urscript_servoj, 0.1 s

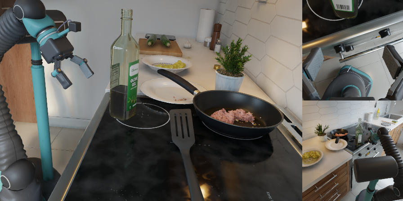R joints -18 -23 81 6 82 -9, 362 122 993, 59 30 -75, 47 -88 2, 96. Torso joints 67. Camera 984 -213 1250, -65 65 -40, 68 73 8
servoj([-0.3092, -0.4095, 1.4060, 0.1060, 1.4252, -0.1569])
rq_move(0)
set_torso([0.067])

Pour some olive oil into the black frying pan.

servoj([-0.4508, -0.3972, 1.3918, -0.0420, 1.2668, 0.0246])
